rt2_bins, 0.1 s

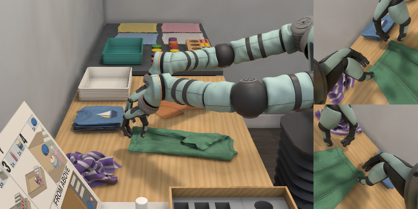R 671 -88 58, -6 12 -99, 98 17 -4, 27, tips 12 20 104, 18 59 105, 3 59 105. L 675 24 57, -8 -11 -99, -96 28 5, 26, tips 13 -20 104, 18 -59 105, 3 -59 105. Base. Camera 610 1195 662, 0 -92 -40, -100 0 0

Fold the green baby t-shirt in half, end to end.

0 132 128 122 127 129 127 172 128 128 128 128 128 128 128 128 128 132 127 122 129 130 130 171 128 128 128 128 128 128 128 128 128 128 128 128
